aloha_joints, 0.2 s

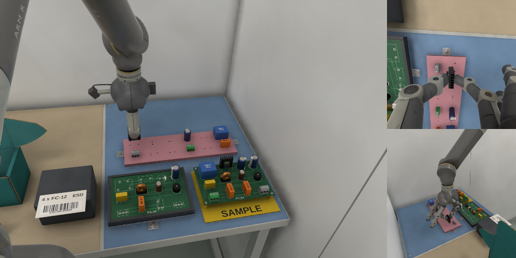R joints 12 39 -1 102 -7 42 -35, 613 -121 85, 6 1 -100, 99 14 6, 6, tips 0 -16 175, 30 107 170, 0 13 178, -30 108 169. Torso joints 830. Base. Camera -66 -209 633, 77 -10 -63, -8 -100 6
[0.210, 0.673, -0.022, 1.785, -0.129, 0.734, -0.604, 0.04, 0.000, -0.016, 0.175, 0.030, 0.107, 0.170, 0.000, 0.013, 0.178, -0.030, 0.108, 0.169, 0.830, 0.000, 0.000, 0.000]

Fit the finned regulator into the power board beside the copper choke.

[0.264, 0.592, -0.015, 1.939, -0.107, 0.654, -0.633, 0.00, 0.000, -0.007, 0.172, 0.030, 0.100, 0.174, 0.000, 0.000, 0.172, -0.030, 0.101, 0.174, 0.830, 0.000, 0.000, 0.000]
